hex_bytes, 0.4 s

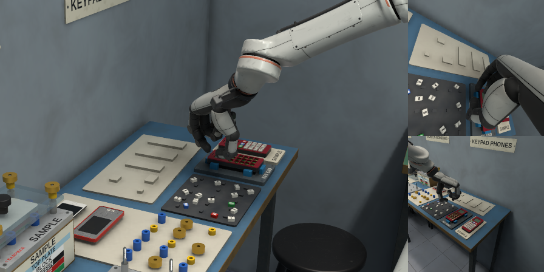R 52 633 1421, 10 99 10, -67 0 74, 9, tips 24 43 155, 25 86 157, 9 62 105, -14 57 94, -30 56 84. Base. Camera 705, 2 38 92, 100 -5 0

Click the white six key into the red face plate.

BE474A8C38796DBBA6F4B80080F7F87FF80C7FC7F47FE7FB8008008008097F27FD800800800
